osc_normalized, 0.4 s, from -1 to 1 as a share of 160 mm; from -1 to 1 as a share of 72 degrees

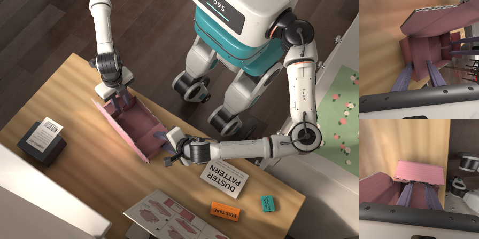R 518 -82 69, 1 11 -99, -100 0 -1, 33. L 506 123 76, 7 -62 -78, -6 -79 62, 45. Base. Camera 786 477 1338, -28 -27 -92, -73 68 2

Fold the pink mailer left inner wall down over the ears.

[0.000, 0.000, 0.000, 0.000, 0.000, 0.000, 0.48, -0.007, -0.021, -0.095, 0.203, -0.089, 0.035, 0.40, 0.000, 0.000, 0.000]
